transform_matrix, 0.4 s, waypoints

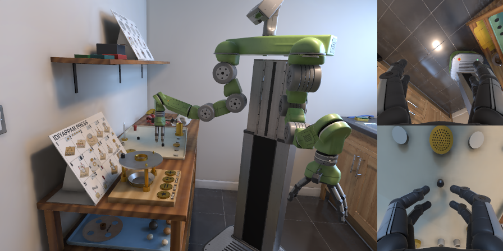R 233 -553 905, 0 0 -100, 67 74 0, 39, tips 18 -28 147, 18 28 146, -18 27 146, -18 -27 146. L 357 391 953, 0 0 -100, 0 -100 0, 126, tips 18 74 147, 18 -74 147, -18 -74 147, -18 74 147. Base. Camera 1118 543 1378, -70 -67 -26, -70 71 4
right matrix: -0.741 0.671 -0.003 0.233 0.671 0.741 -0.001 -0.553 0.002 -0.003 -1.000 0.905; gripper: 0.039; thumb: 0.018 -0.028 0.147; index: 0.018 0.028 0.146; middle: -0.018 0.027 0.146; ring: -0.018 -0.027 0.146
left matrix: 1.000 -0.001 -0.001 0.357 -0.001 -1.000 0.001 0.391 -0.001 -0.001 -1.000 0.953; gripper: 0.126; thumb: 0.018 0.074 0.147; index: 0.018 -0.074 0.147; middle: -0.018 -0.074 0.147; ring: -0.018 0.074 0.147
base: 0.000 0.000 0.000

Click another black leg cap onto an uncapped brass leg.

right matrix: -0.742 0.671 -0.004 0.233 0.671 0.742 0.000 -0.552 0.003 -0.003 -1.000 0.901; thumb: 0.018 -0.027 0.146; index: 0.018 0.027 0.146
left matrix: 1.000 -0.001 -0.002 0.357 -0.001 -1.000 0.002 0.391 -0.002 -0.002 -1.000 0.953
